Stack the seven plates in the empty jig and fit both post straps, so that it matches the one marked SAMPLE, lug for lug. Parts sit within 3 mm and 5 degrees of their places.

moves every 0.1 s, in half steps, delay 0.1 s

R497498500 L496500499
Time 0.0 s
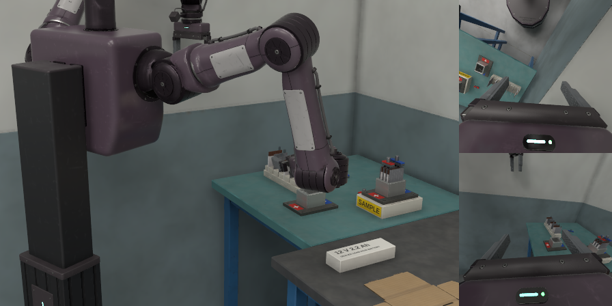C517 R539613627474514596594479529110e524534549 L467576739500600500420500560110e396503706

R497494500 L496494499
R497480500e501486499 L496482499e507484499
R496464499e501468499 L496464499e506466500
R496452499e500456500 L496452499e507458499
R496448499e499454501 L496448499e509458497
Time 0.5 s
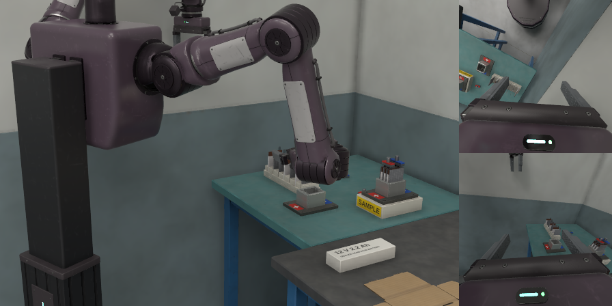C517 R539606627474514596594480529110e524527549 L467569739500600500420500560110e396496705

R497450500e500456500 L496452499e509458497
R497454500e500460500 L497456500e507458499
R497456500e501462499 L497458500e507460499
R496464499e503468500 L497464500e506464503
R496478499e506480500 L494478500e503474506
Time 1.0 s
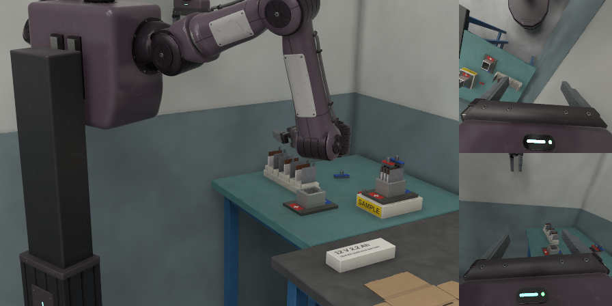C517 R539594627474514596594480529110e524515549 L467557739500600500420500560110e397485705

L494494500
hold
hold
hold
hold
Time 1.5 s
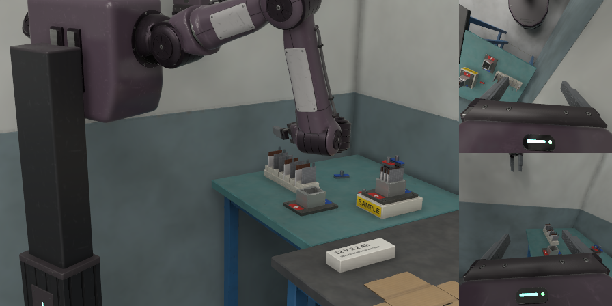C517 R539593627474514596594480529110e524514549 L467557739500600500420500560110e396483706

B500500498
B501499492
B503497484
B504496475
B505495466
B506494458
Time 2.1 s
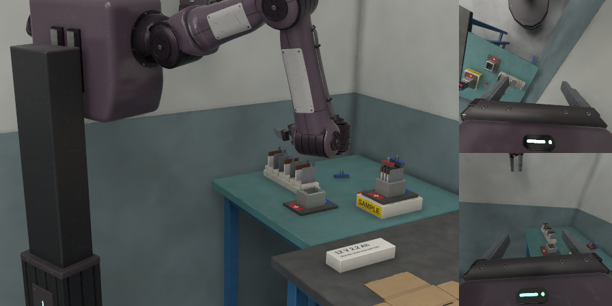C517 R540593622478514597595479524110e523515544 L473557737500600500423500564110e402483707

B507493451
B508491445
B508490439
B509490433
B510489428
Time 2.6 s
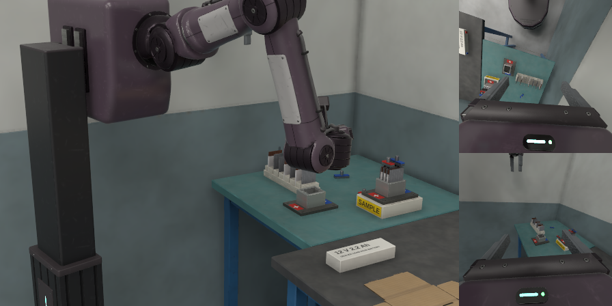C517 R546593594500514599598480503110e510514519 L506557721500600500439500579110e433483707

B511488424
B511488422
B511488420
B511487419
B511487419
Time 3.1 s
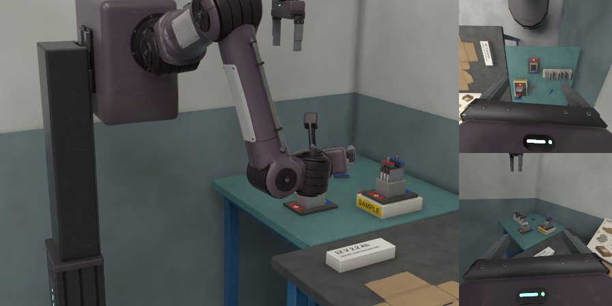C517 R545593559526514596595480477110e492514499 L540557692500600500462500592110e462483699

B511488420
B510488422
B510488424
B510489428
B510490433
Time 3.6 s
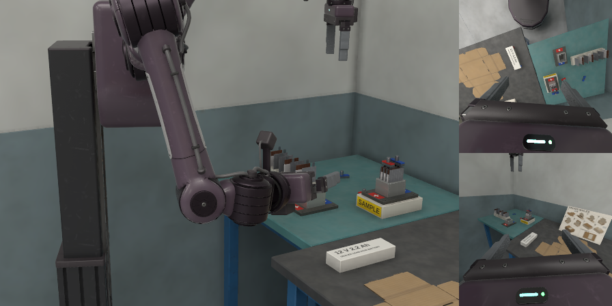C517 R530593519556514582582480447110e458514478 L569557646500600500494500600110e500483676

B509491439
B508491444
B507492451
B506494458
B505495466
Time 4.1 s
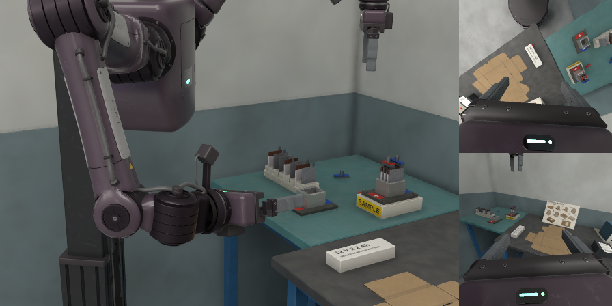C517 R515593498571514569570480432110e440514473 L579557615500600500514500599110e515483661

B503496474
B502498483
B501499491
hold
hold
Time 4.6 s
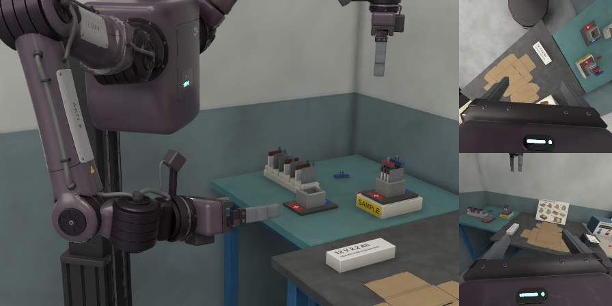C517 R507593490577514563564480426110e429514471 L580557601500600500523500597110e522483652

hold
hold
hold
E508500
E528501
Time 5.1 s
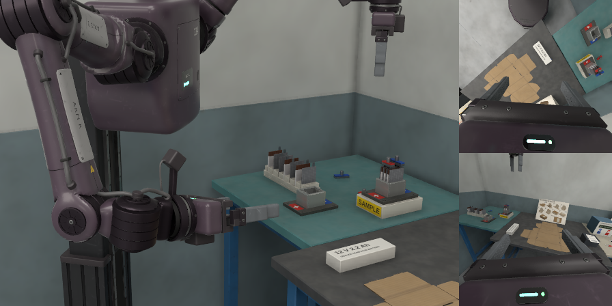C517 R507593490577514563564480426110e430514471 L581557601500600500523500597110e522483652

E558503
E590505
E618506
E639507
E651508
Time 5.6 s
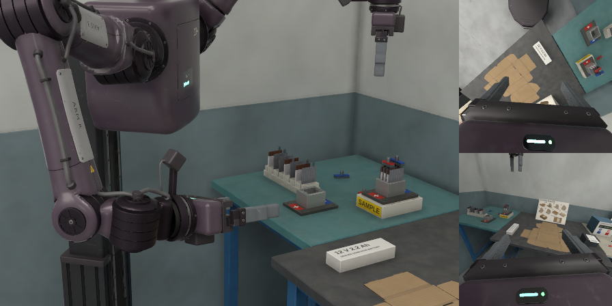C517 R507593490577514563564480426110e430514471 L581557601500600500523500597110e522483652

E653508
E644507
E626506
E599505
E566503
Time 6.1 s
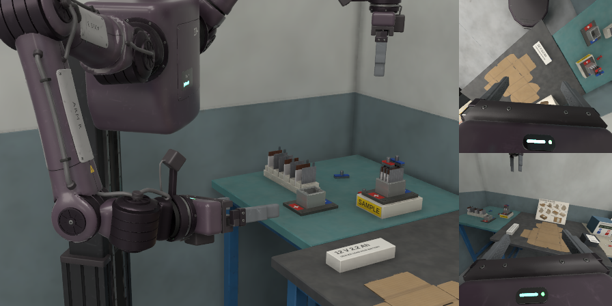C517 R507593490577514563564480426110e430514471 L581557601500600500523500597110e522483652

hold
hold
hold
hold
hold
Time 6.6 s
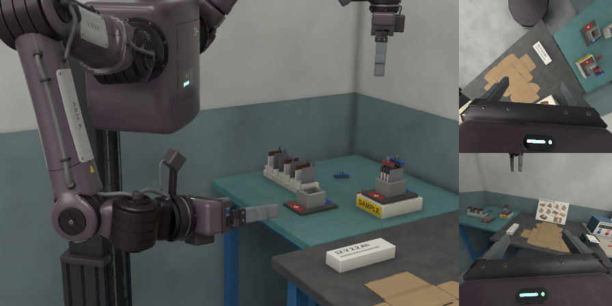C517 R507593490577514563564480426110e430514471 L581557601500600500523500597110e522483652

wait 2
L498500504
L499502506498502501500
L500508507497508502500
L503514508496514500500
L505522508494518502500
L506528510491522504500e522522519
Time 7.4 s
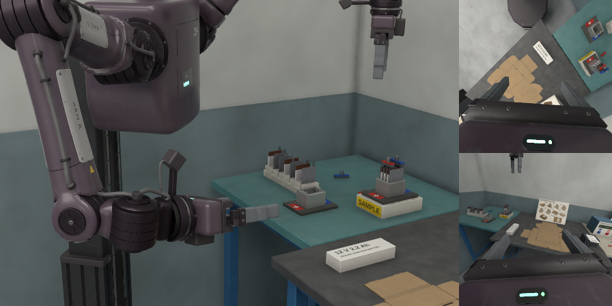C517 R507593490577514563564480426110e430514471 L581559601499600498530502595110e523484653

L506534513488528503500e526528526
L507538515487534501500e525532531
L507544515484536501500e525536536
L507550515481540500500e526540540
L508554516480542499500e524546544
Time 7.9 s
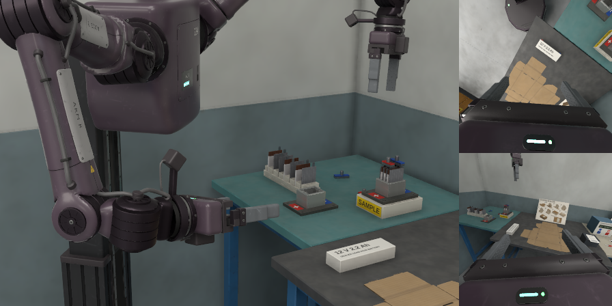C517 R507593490577514563564480426110e430514471 L584570604494599486557515581110e528492662

L507558519476544496500e522552550
L508562523474544493500e517558556
L507564526474546488500e512562559
L505566530473546484500e505564563
L504566533471544481500e499566565
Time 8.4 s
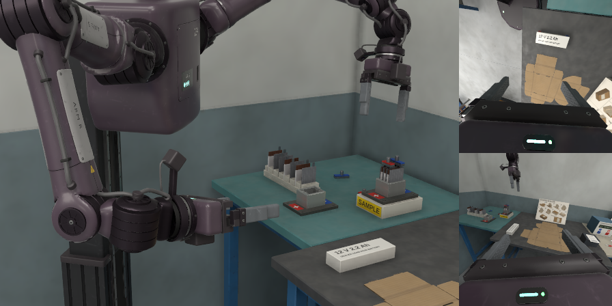C517 R507593490577514563564480426110e430515471 L587587609490594468586524545110e533506678

L505568537472542475500e490570566
L504568543473540470500e479568568
L501566549476536466500e469568570
L502564558478534462500e461564565
L500562567485532458500e453562561
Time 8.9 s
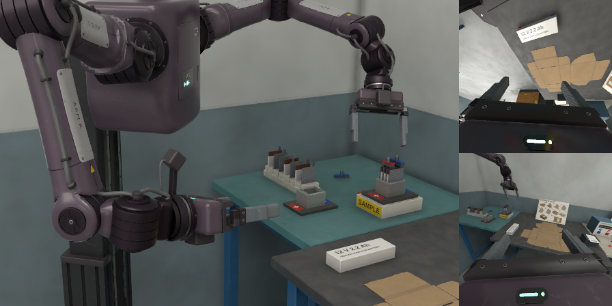C517 R507593490577514563564480426110e430514471 L588606620498585448600505505110e528525697

L498560575490528454500e443558560
L497558585496524453500e436550555
L494554594502522451500e429542553
L489548602508520450500
L483544611516518451500
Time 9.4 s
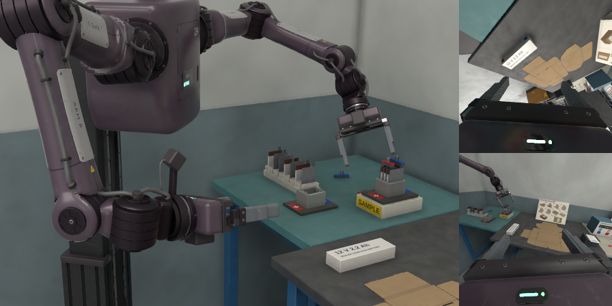C517 R507593490577514563564480426110e430515471 L588622643521579442590462480110e511539714

L477538617523516454500
L473532622529516456500
L470524627535514458500e414498525
Re502500499 L463516631541514464500e418484517
L457510632544514469500e421474510
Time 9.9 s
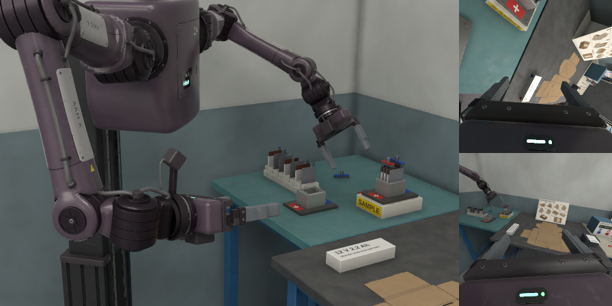C517 R507593490577514563564479426110e430515471 L582631677546578458564438454110e487542723

L447506636548510474500e424468504
L441498638549506480500
L433494636549504488500
L429490626546502494500e441458490
L428484617544500498500e451454486
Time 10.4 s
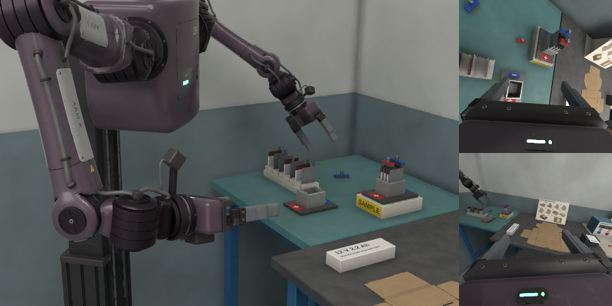C517 R507593490577514563564479426110e430515471 L564631718559581494548459423110e462530723

L432478605540498500500e454456484
L437472595538498500500e460458483
L443470582534500502500e468462483
L450470570530502502500e478464484
L459472558525502503500
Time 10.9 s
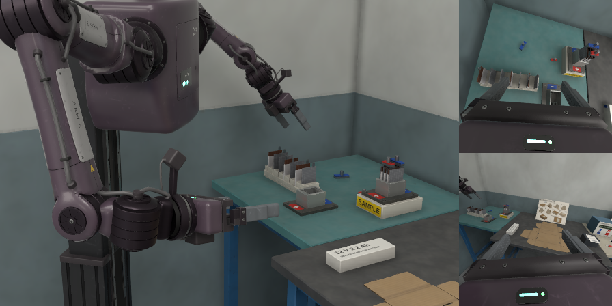C517 R507593490577514563564479426110e430515471 L548624743558578521548488413110e452519719

L466476543519500504500
L473482532514498503500
L482488521510500501500
L492494510506500501500
hold
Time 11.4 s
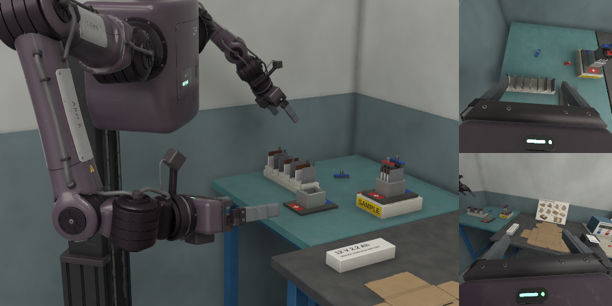C517 R507593490577514563564479426110e430515471 L542620750556577531548500412110e449514717

hold
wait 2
L496498500
hold
L496498500
hold
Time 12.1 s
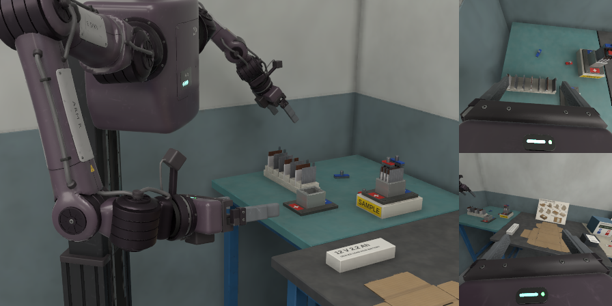C517 R507593490577514563564479426110e430515471 L542620750556577531548500412110e449514716

hold
L498510508500500500460
L499520517500500500460
L502530525500500500460
L503534531499500498460
L502538532500500500460
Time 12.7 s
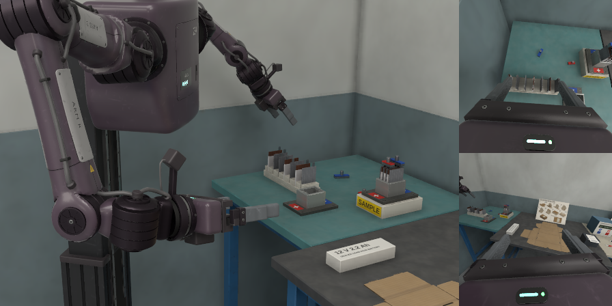C517 R507593490577514563564479426110e430515471 L542625754556577531548500412083e453518719

L502538532500500500460
L503538531500500500460
L503536531502500499467
L502536532
L502536532
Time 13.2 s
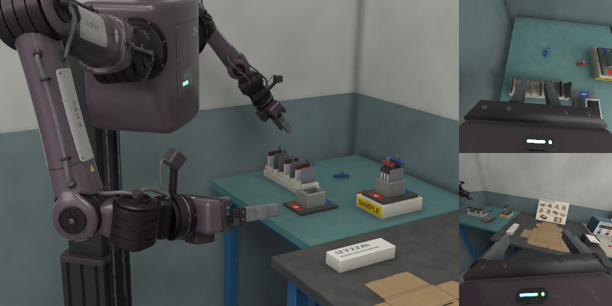C517 R507593490577514563564479426110e430515471 L544635763556577531548500412027e460523722

L502538532
L502538532500500500500
L501538531
L501540528
L500542519
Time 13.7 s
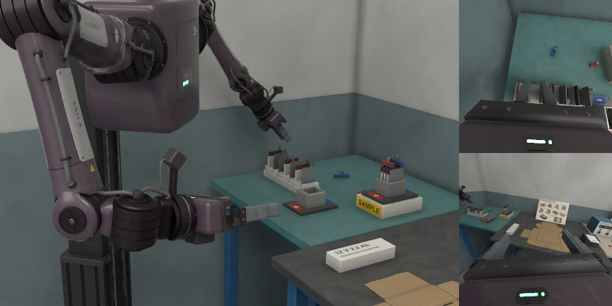C517 R507593490577514563564479426110e430515471 L545646772556577531548500412023e470531724

L498542511
L496534505
L497524502
L497512499
hold
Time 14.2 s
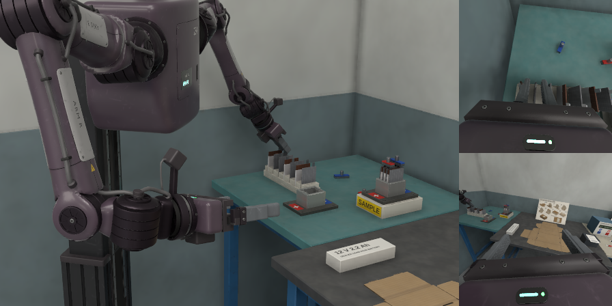C517 R507593490577514563564479426110e430515471 L545656775556577531548500412023e481538724

hold
hold
hold
L497500499500500500477
hold
hold
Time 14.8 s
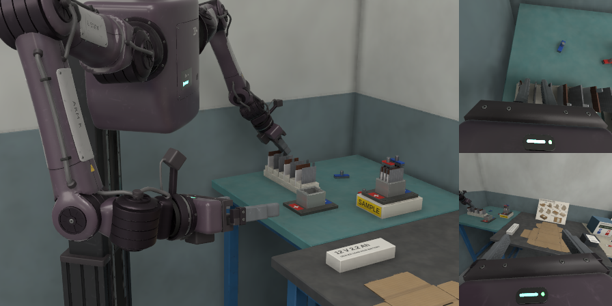C517 R507593490577514563564479426110e430515471 L545657775556577531548500412023e481538724

hold
hold
hold
L497490499
L497478499
L497462499
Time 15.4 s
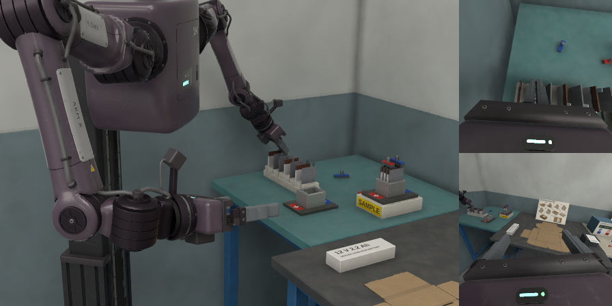C517 R507593490577514563564479426110e430515471 L545656775556577531548500412002e479537724

L497440499
L497420499
L497404499
L504408481
L513426454
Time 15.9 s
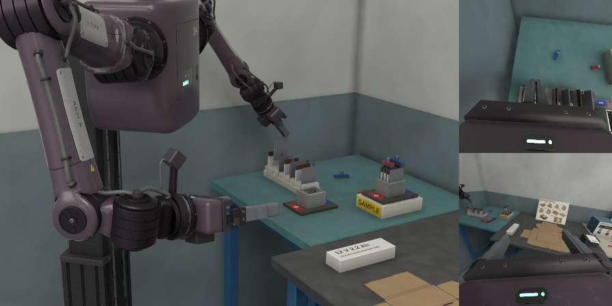C517 R507593490577514563564479426110e430515471 L545636775556576531548500412002e464524723

L522454427
L527480409
L528496399e494498499
L530500398e498506501
L529500398
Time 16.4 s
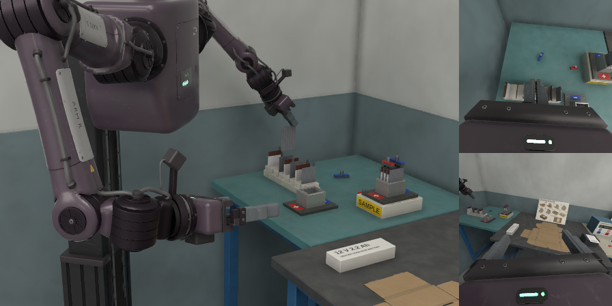C517 R507593490577514563564479426110e430515471 L552628752556576531548500412002e461520721

L527502397
L526508400
L527520402
L528534406
L525546410
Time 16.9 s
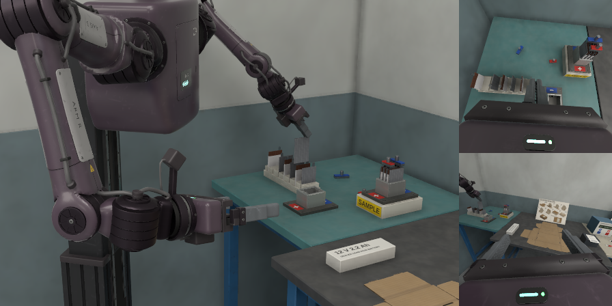C517 R507593490577514563564479426110e430515471 L560631724556576531548500412002e470526723

L522548419
L522542434
L518530450
L512520466
L505510482
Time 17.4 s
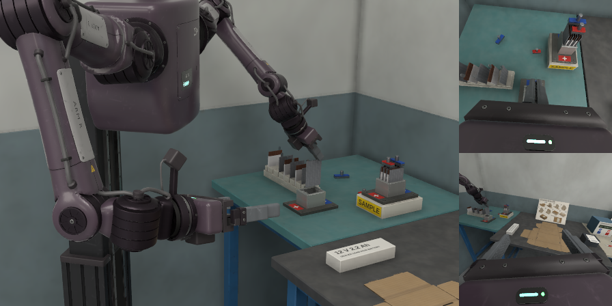C517 R507593490577514563564479426110e430515471 L566642706556577531548500412002e484536724

L500504493
hold
hold
hold
hold
L500502500
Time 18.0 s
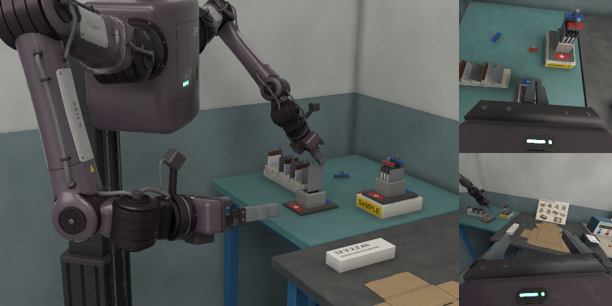C517 R507593490577514563564479426110e430515471 L567644704556577531548500412002e485537724

L500504500
L498508501
L497510502
L497510502
L498508501
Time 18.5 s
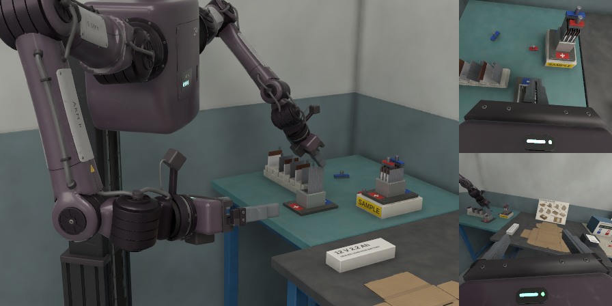C517 R507593490577514563564479426110e430515471 L567646704556577531548500412002e486538723

hold
L497500499
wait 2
L498510501
L498524501
L497534499
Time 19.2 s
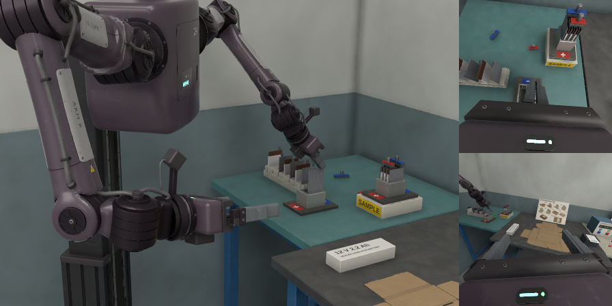C517 R507593490577514563564479426110e430515471 L567648704556577531548500412002e488540723

L498538501
L498530501
L497518499500500500514
hold
hold
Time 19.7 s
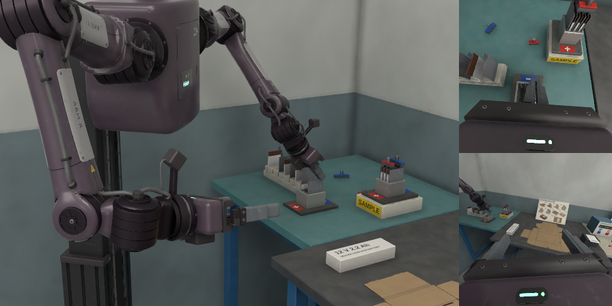C517 R507593490577514563564479426110e430515471 L567656704556577531548500412002e492544722

L498500501
hold
hold
hold
hold
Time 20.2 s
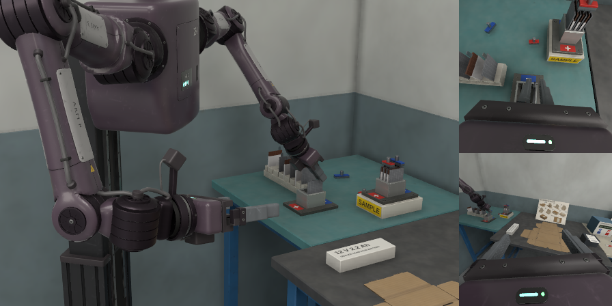C517 R507593490577514563564479426110e430515471 L567656704556577531548500412016e492544722

hold
L498486501
L496474505
L490462521
L479458542500500500503
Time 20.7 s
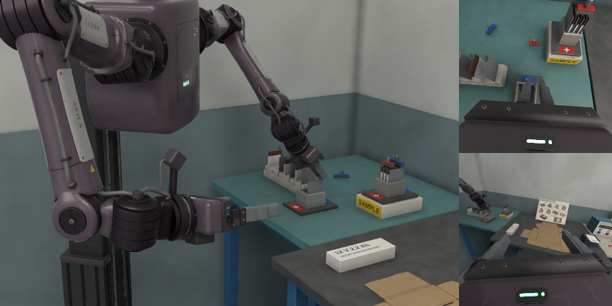C517 R507593490577514563564479426110e430515471 L567653705556577531548500412016e488540723

L471472569
L462492589e456468505
L458500598498500501500e459472503
L458498598e467474500
L458500598e476476499
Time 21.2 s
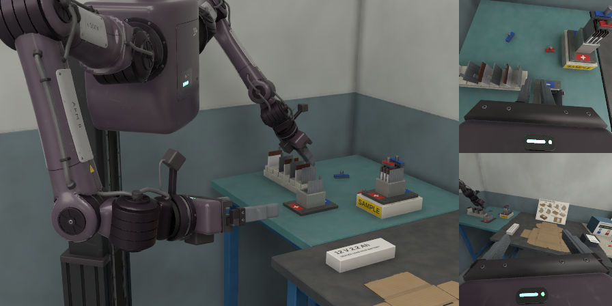C517 R507593490577514563564479426110e430515471 L558648726556577531548500412019e477531724

L457500596500500500504e480482499
L459498595
L460502590
L468518568498500501500
L481534541
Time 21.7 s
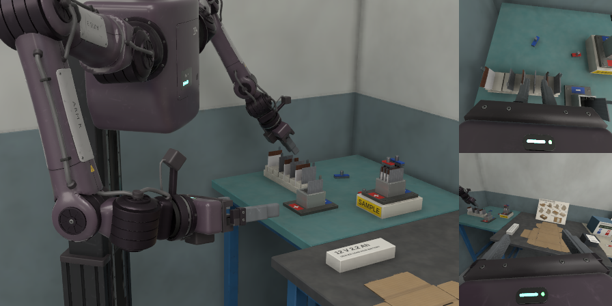C517 R507593490577514563564479426110e430515471 L548649752556577531548500412023e475528724

L493534519
L496524505
L497510499
hold
hold
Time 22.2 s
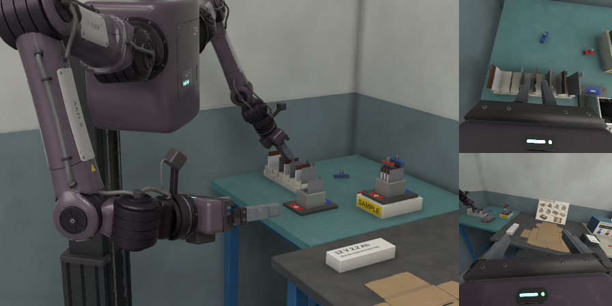C517 R507593490577514563564479426110e430515471 L546656756555578530548499412023e479532724

hold
hold
hold
hold
L499500498500500500477
hold
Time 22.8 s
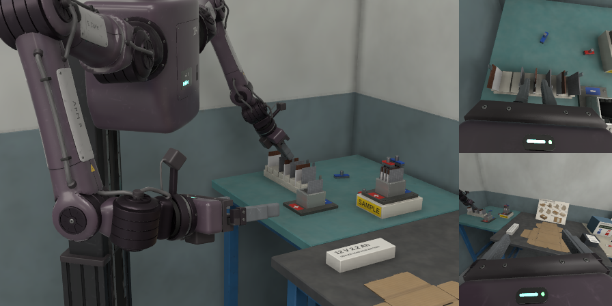C517 R507593490577514563564479426110e430515471 L546656755555578530548500412023e479532724

L497498499
hold
hold
hold
L497496499
L497488499
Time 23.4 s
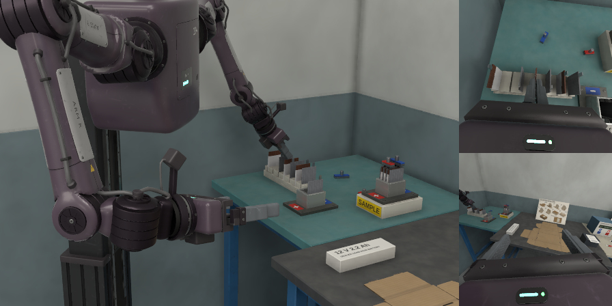C517 R507593490577514563564479426110e430515471 L546656755555578530548500412001e478532724

L497474499
L498454501
L498436501
L497418499e446452490
L498408494e441450486
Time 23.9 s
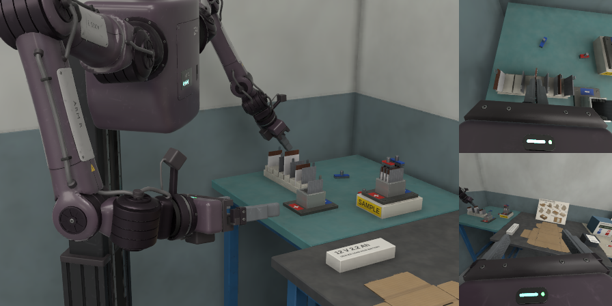C517 R507593490577514563564479426110e430515471 L546646756555578530548500412001e473526723

L504414476
L509430454
L513460428
L518486410
L520500402
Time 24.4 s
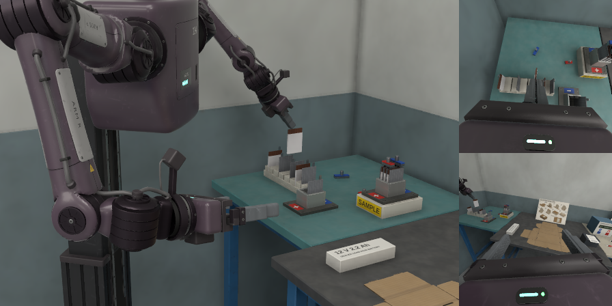C517 R507593490577514563564479426110e430515471 L548627743555578530548500412001e461514720

L520504402e512518507
L519512404
L517524408
L516540414
L516550421
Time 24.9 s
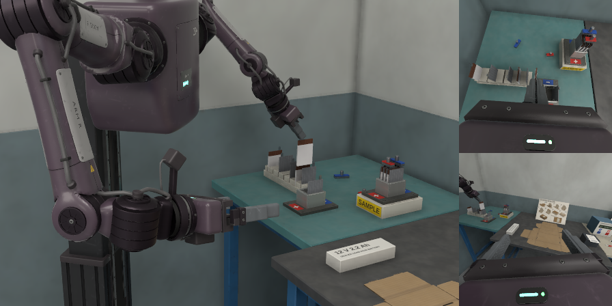C517 R507593490577514563564479426110e430515471 L554631717555578530548500412001e470522723

L514548434
L514540448
L513526465
L508516478
L502506489
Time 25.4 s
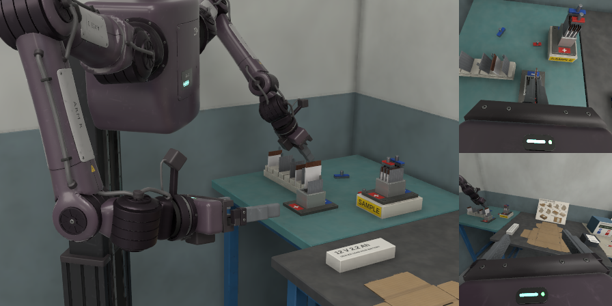C517 R507593490577514563564480426110e430515471 L558642703555578530548500412001e480532724

hold
hold
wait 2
L498500501
L499504503500498500500
L498508501
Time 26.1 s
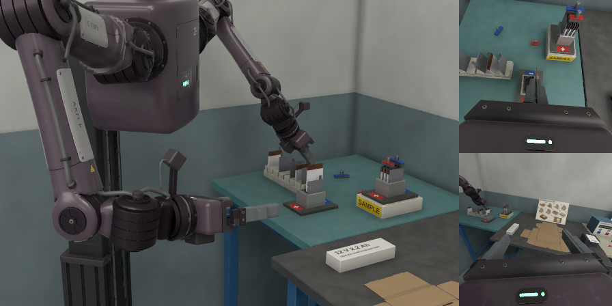C517 R507593490577514563564479426110e430515471 L559643701555578530548500413001e482533724

L498510501
L498510501
L498508501
hold
hold
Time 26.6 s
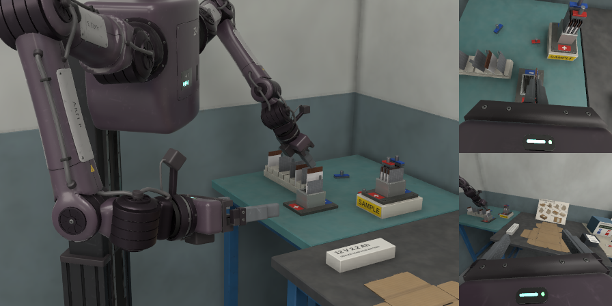C517 R507593490577514563564479426110e430515471 L559645702555578531549500413001e484535724

hold
L497510499
L497524499
L498534501
L498536501
L498530501
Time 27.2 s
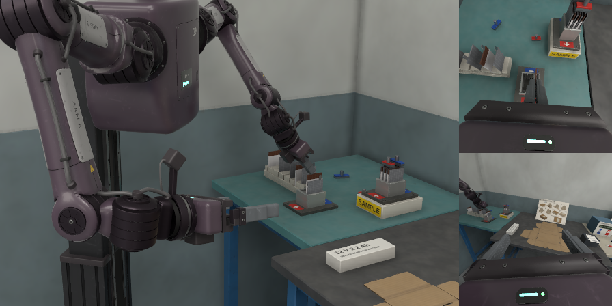C517 R507593490577514563564479426110e430515471 L559652702555578531549500413001e487539723

L497520499502500499514
L497508499
hold
hold
hold
